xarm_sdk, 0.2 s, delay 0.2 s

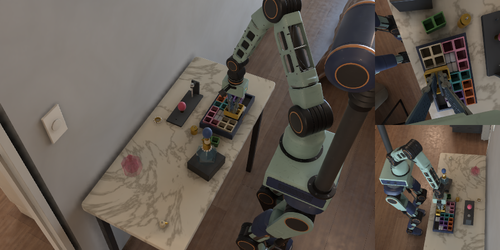R 367 -208 83, 0 -1 -100, 100 0 0, 6. Base. Camera -28 911 1395, 31 -56 -77, -88 -47 -2
arm.set_servo_cartesian([366.7, -207.7, 83.4, 179.9, 0.4, 89.7])
arm.set_gripper_position(34)
base.move(0.0, 0.0, 0.0)

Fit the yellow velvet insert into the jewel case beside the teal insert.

arm.set_servo_cartesian([366.5, -208.6, 79.4, 180.2, -0.2, 90.2])
arm.set_gripper_position(0)
base.move(-0.1, -0.1, 0.0)
